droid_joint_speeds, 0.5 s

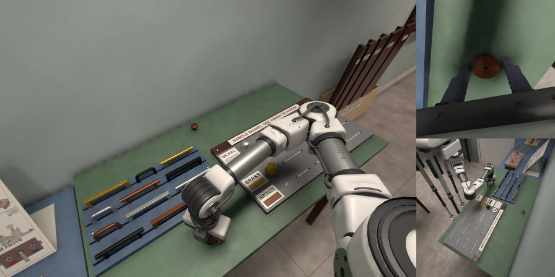R joints 45 85 -96 142 -98 90 155, 505 134 13, 0 0 -100, -84 -54 0, 55. Torso joints 616. Base. Camera 310 203 613, 63 -32 -71, -53 -85 -8

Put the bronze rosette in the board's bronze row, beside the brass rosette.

[0.00, 0.00, 0.00, 0.00, 0.00, 0.00, 0.00, 0.73, 0.000, 0.000, 0.000, 0.000]
